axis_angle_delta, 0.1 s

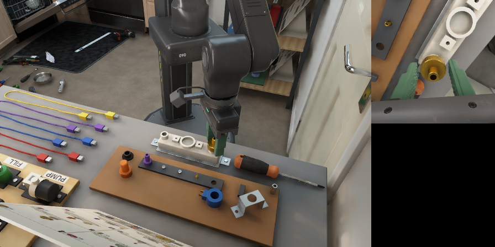R 653 -155 56, 0 0 -100, -100 7 0, 42. Camera 1055 -367 527, -70 24 -67, 33 94 0

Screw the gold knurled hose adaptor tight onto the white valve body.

position: 0.0 0.1 0.0; gripper: 0.2
